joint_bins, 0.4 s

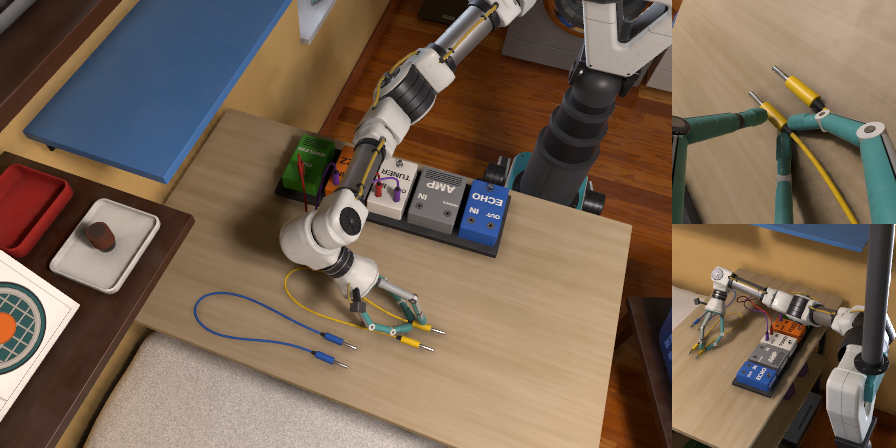R joints 64 30 -32 52 87 -97 97, 714 -237 794, -3 68 -73, 3 -73 -69, 18, tips 0 -24 200, 9 5 199, -10 6 199. Torso joints 281. Base. Camera 1167 -190 1842, -49 -21 -84, -37 93 -2

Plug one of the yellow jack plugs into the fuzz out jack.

128 128 128 128 128 128 128 2 128 128 128 123 126 129 133 126 129 128 128 128 128
